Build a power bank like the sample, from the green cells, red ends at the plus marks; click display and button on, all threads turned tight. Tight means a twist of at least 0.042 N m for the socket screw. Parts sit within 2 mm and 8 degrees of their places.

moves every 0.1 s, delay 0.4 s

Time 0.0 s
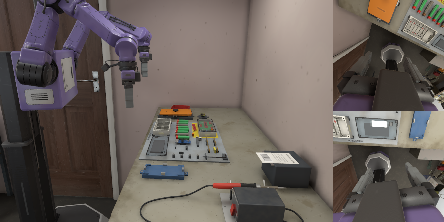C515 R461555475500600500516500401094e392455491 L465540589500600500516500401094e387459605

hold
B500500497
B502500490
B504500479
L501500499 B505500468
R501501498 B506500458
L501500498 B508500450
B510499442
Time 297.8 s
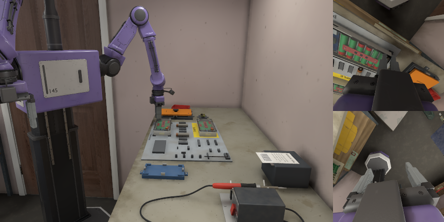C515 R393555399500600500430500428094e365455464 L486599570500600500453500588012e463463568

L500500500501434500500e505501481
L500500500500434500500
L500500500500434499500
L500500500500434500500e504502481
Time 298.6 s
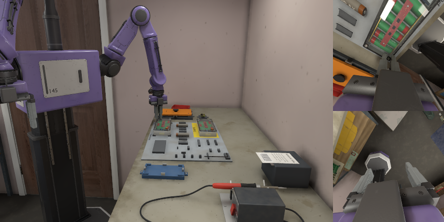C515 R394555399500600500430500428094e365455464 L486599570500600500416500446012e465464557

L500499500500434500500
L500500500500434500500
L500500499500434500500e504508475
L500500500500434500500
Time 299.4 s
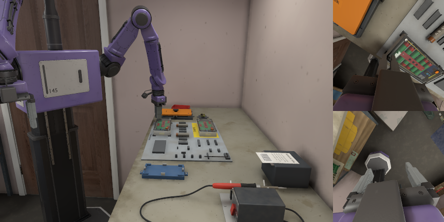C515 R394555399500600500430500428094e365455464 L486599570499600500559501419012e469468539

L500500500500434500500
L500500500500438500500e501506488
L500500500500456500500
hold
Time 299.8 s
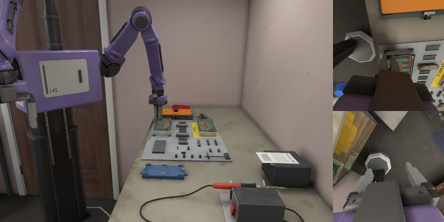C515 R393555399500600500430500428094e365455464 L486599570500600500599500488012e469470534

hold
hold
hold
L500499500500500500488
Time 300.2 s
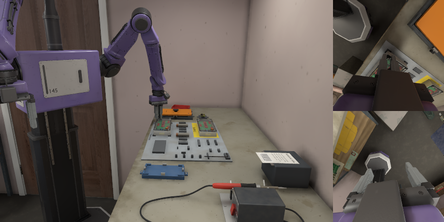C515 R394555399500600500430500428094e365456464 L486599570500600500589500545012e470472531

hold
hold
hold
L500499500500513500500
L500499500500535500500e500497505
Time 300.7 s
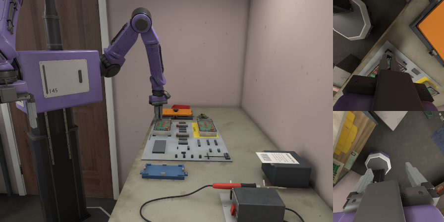C515 R394555399500600500430500428094e365456464 L486599570500600500589500546005e470471531

L500500500500554500500
L500500500500564500500e499494512
L500499500500566500500
L500499500499567500500e497493516
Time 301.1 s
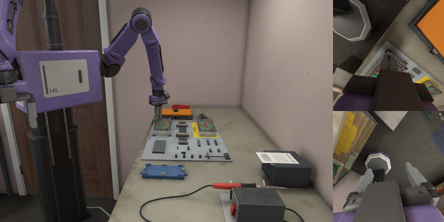C515 R394555399500600500430500428094e365455464 L486599570499600500595501531005e470471532

L500499500499567500500
L500500500499568500500
L500500500500568500500
L501499500500567500500
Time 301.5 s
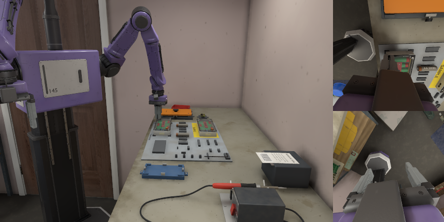C515 R394555399500600500430500428094e365455464 L486599570500600500589501454005e469469537

L501499500500567500500e496494523
L501499500499567500500
L501500500499567500500
L501500500499567500500
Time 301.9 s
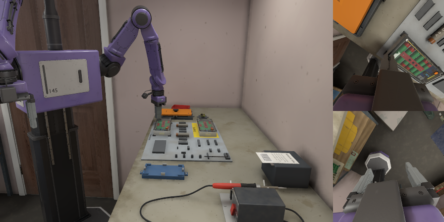C515 R393555399500600500430500428094e365455464 L486599570500600501525501403005e468466545

L501500500500567499500
L501499500500567499500
L501499500500567500500e495498516
L500499500499567500500
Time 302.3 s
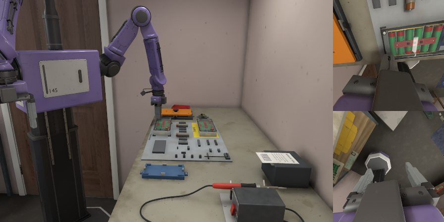C515 R393555399500600500430500428094e365455464 L486599570500600500445500416005e467464553

L500500500499567500500
L500500499499567500500
L500499499500567500500e496500511
L500499499500567500500
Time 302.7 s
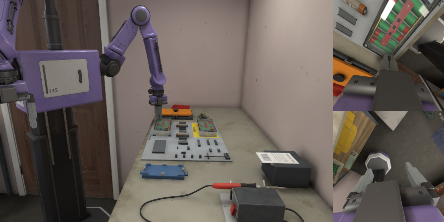C515 R394555399500600500430500428094e365455464 L486599570500600500401500484005e465463560

L500499500500567500500
L500499500500567500500
L500499500499567500500
L500500500499567500500e496501514
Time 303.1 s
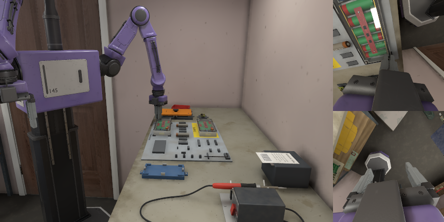C515 R394555399500600500430500428094e365456464 L486599570500600500422500562005e464463565

L500501500500554500500
L500501499501532500500
L500501499501512500510
L500500499500503500507
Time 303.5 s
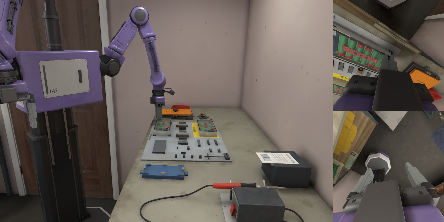C515 R394555399500600500430500428094e365456464 L486599570500600500494500600005e462464571

L500500500
hold
L499499501499487500500
L499499501499465500500
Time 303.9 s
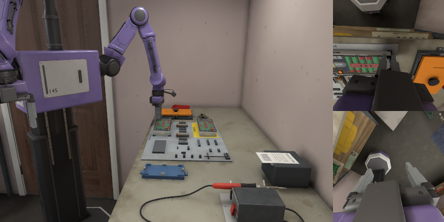C515 R394555399500600500430500428094e365456464 L486600569500600501522499598012e462464571

L500499500500446500500
L500500500500437500500
L500500499500434500500
L500500500500434500500
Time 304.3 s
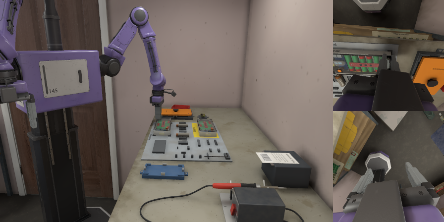C515 R393555399500600500430500428094e365456464 L486599570500600500507500600012e462464571

L500500500501434500500
L500500501501435500500
L500500500500434500500
L500500500500434500500
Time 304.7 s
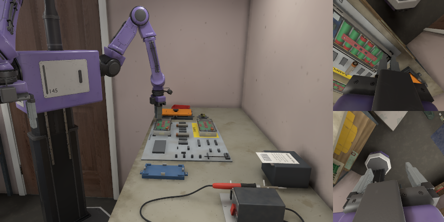C515 R394555399500600500430500428094e365456464 L486599569500600499433500574012e463463566

L500500500500434500500e504501482
L500499500500435500500
L500499500500435500500
L500499499500434500500
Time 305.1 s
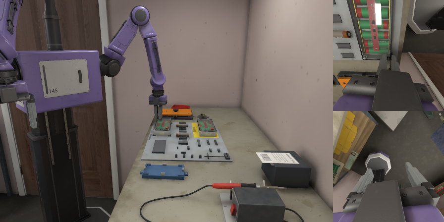C515 R394555399500600500430500428094e365456464 L486599570500600500400500502012e465464561

L500500500500434500500
L500500500500434500500e506504477
L500500500500434500500
L500500500500434500500
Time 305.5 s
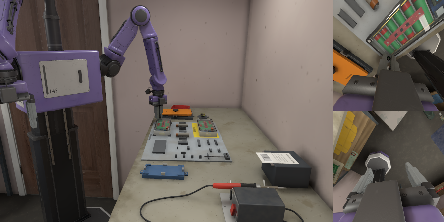C515 R394555399500600500430500428094e365456464 L486599570500600500430500428012e466464554

L500500500500434500500
L500500500500434500500e503508475
L500500500500435500500
L500500500500435500500
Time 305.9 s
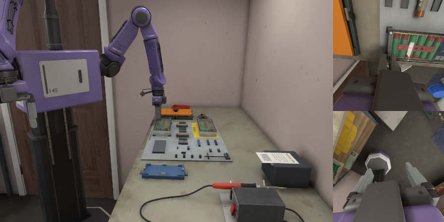C515 R394555399500600500430500428094e365455464 L486599570500600500505500400012e468466546

L500500500500434500500
L500500500500434500500
L500500500500434500500
L500500500500434500500
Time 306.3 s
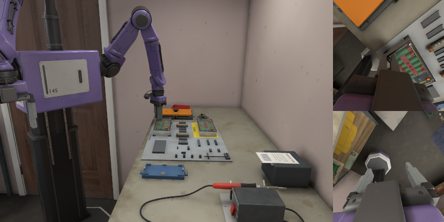C515 R394555399500600500430500428094e365456464 L486599570500600500576500435012e469469538

L500500500500446500500
L500499500501467500500
hold
hold
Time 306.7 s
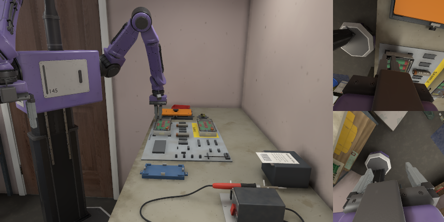C515 R394555399500600500430500428094e365456464 L486599570499600500599501511012e470471533

hold
hold
L500500500500501500488
hold
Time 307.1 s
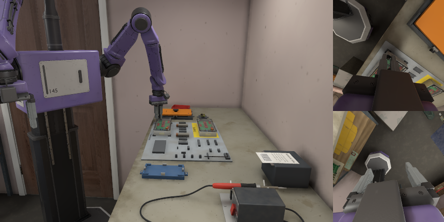C515 R393555399500600500430500428094e365456464 L486599570499600500592500539012e469471531

hold
hold
L500500500499512500500e501500501
L500500500499533500500
L500500500500553500500
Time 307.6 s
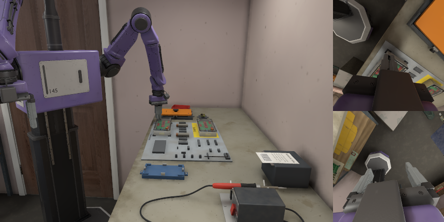C515 R393555399500600500430500428094e365456464 L486599570499600500592500538005e469471531

L500500500500563500500e499494513
L500500500500565500500
L500500500499566500500e499493517
L500500500499566500500
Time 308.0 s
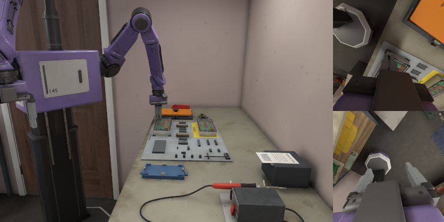C515 R394555399500600500430500428094e365456464 L486599570499600500600501506005e469470533

L500500500499566500500
L500500500500566500500
L500500500500566500500
L500500500500566500500e496495522
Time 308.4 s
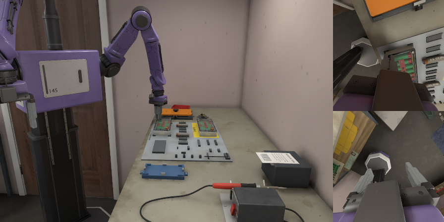C515 R393555399500600500430500428094e365455464 L486599570500600500573500432005e469468539

L500500500500566500500
L500500500500566500500
L500500500500566500500
L500500500499566500500
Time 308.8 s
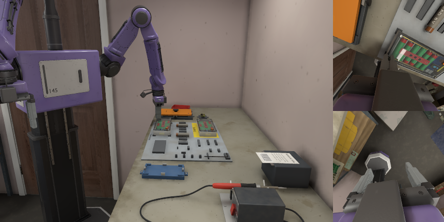C515 R393555399500600500430500428094e365455464 L486599570500600500500500400005e467465548

L500500500499565500500
L500500500499565500500
L500500500500565500500
L500500500500566500500e498500512
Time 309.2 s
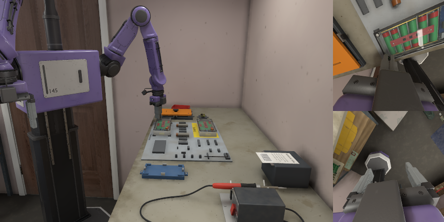C515 R394555399500600500430500428094e365455464 L486599570500600500427500432005e466464555

L500500500500566500500
L500500500500566500500
L500500500500565500500
L500500500500565500500
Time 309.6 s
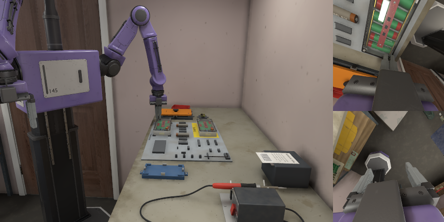C515 R394555399500600500430500428094e365455464 L486599570500600500400500506005e464463562

L500500500499566500500
L500500500499566500500
L500500500499565500500e496502515
L500501500500553500500
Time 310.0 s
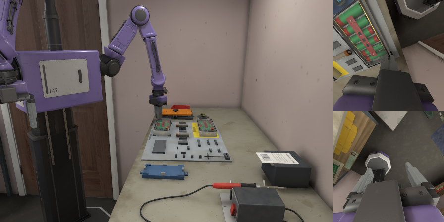C515 R393555399500600500430500428094e365455464 L486599570500600500436500577005e463463566

L500501500500532500500
L500501499500513500510
L500501500500502500507
hold
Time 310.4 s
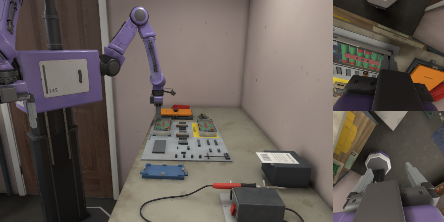C515 R393555399500600500430500428094e365455464 L486599570500600500509500600005e462464571

L500500500
L500499500500487500500
L500499500500466500500
L500499500500447500500
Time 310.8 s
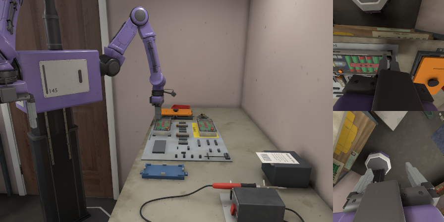C515 R394555399500600500430500428094e365455464 L486600570500600500520500598012e462464572

L500500500500437500500
L500500500500434500500
L500500500500434500500
L500500500500434500500
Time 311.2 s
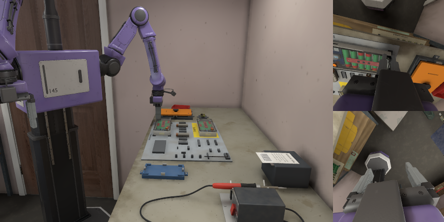C515 R393555399500600500430500428094e365455464 L486599570500600500486500599012e463464570

L500500500500434500500
L500500500500435500500
L500500500500435500500
L499500500500434500500e504501481
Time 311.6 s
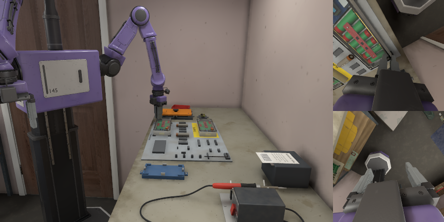C515 R394555399500600500430500428094e365455464 L486599570500600500418500558012e464463565

L500499500500434500500
L500499500500434500500
L500500499500435500500
L500500500500434500500
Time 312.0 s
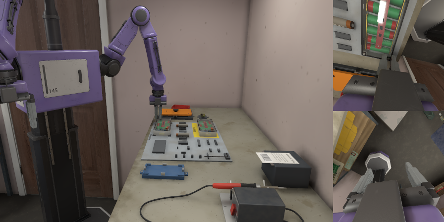C515 R394555399500600500430500428094e365455464 L486599570500600500402500480012e465464560

L500500500500434500500
L500500500500434500500
L500500500500434500500
L500500500500434500500e505508473
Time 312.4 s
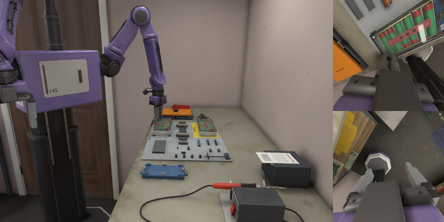C515 R393555399500600500430500428094e365455464 L486599570500600500448500415012e467464553

L500500500500435500500
L500500500500435500500
L500500500500434500500
L500500500500434500500
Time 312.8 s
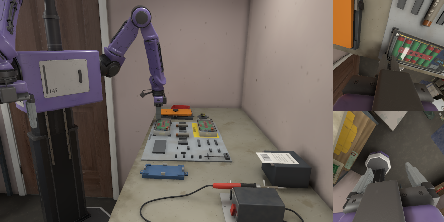C515 R394555399500600500430500428094e365455464 L486599570500600500527500404012e468466544

L500500500500434500500
L500499500500434500500
L500499500500434499500
L500500500500446499500
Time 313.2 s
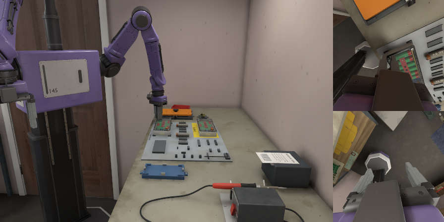C515 R394555399500600500430500428094e365455464 L486599570500600500589501454012e469469536

L500500500500468500500
L500500500500487500500
hold
hold
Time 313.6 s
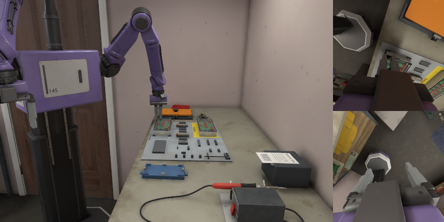C515 R394555399500600500430500428094e365455464 L486599570500600500596500530012e470471533

L499500500500500500488
hold
hold
L500500500
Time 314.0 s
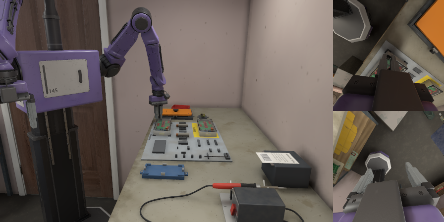C515 R394555399500600500430500428094e365455464 L486599570500600500591500540012e470471532

L500500500500504500500e501502497
L500500500500523500500
L500500500500545500500
L500500500500560500500e499495511
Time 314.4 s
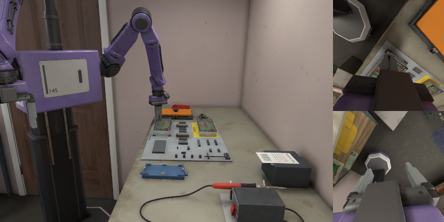C515 R394555399500600500430500428094e365455464 L486599570500600500591500541005e470471532

L500500500500564500500
L500500500500565500500
L500500500500566500500
L500500500500566501500
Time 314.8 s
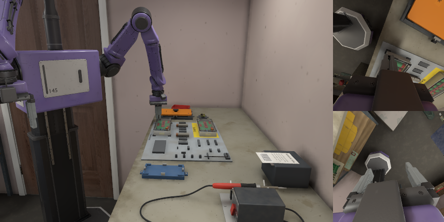C515 R393555399500600500430500428094e365455464 L486599570500600500600500498005e470470534

L501500500500566501500e497494521
L501500500500566500500e497494522
L501500500499566500500
L501500500499566500500
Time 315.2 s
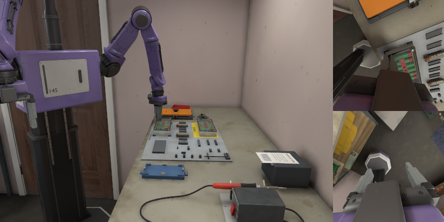C515 R393555399500600500430500428094e365455464 L486599570500600501567500426005e469467541

L501500500499566500500
L501500500500566500500
L501500500500566500500
L501500500500566500500
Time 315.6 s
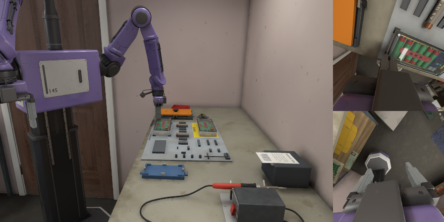C515 R393555399500600500430500428094e365455464 L485599570500600500492500400005e468465549

L501500500499566500500
L501500500499566500500
L501500500499565499500
L501500500499565499500e496500514
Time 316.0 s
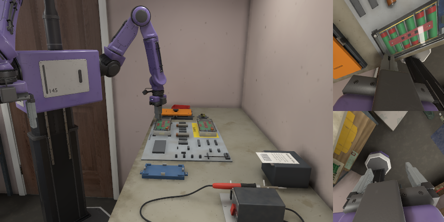C515 R393555399500600500430500428094e365455464 L486599570500600501422500438005e466464556

L500500500500565499500
L500500500500566500500
L500500500500566500500
L500500500500566500500
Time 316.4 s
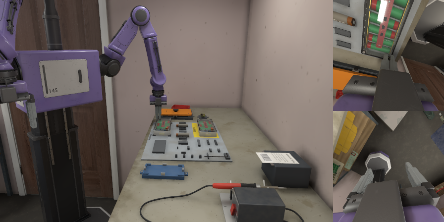C515 R393555399500600500430500428094e365455464 L486599570500600500401500514005e465463563

L500500500500565500500
L500500500500565500500
L500500500500562500500e497502514
L500500500500543500500
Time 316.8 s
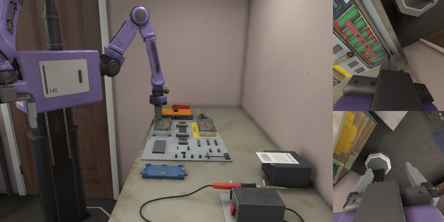C515 R394555399500600500430500428094e365455464 L486599570500600500443500582005e463464567

L500500500499521500510
L500500500500506500508
hold
hold
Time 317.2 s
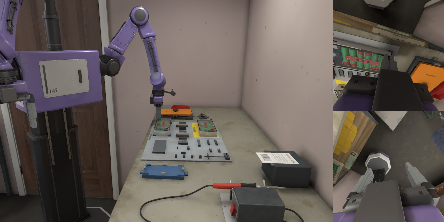C515 R393555399500600500430500428094e365455464 L486599570500600500513500599005e462464571

L500500500500496500500
L500500500499477500500
L500500500499455500500
L500500500500439500500
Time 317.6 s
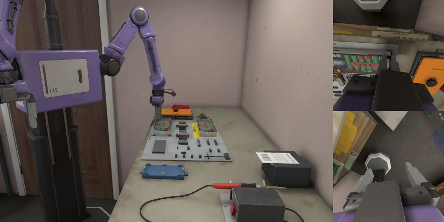C515 R394555399500600500430500428094e365455464 L486599570500600500518500598013e462464572

L500500500500434500500
L500500500500434500500
L500500500500434500500
L500500500500434500500
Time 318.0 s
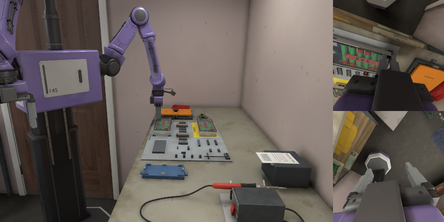C515 R393555399500600500430500428094e365455464 L486599570500600500474501597013e463464570

L500500500500434500500e504500482
L500500500500434500500
L500500500500434500500
L500499499500434500500
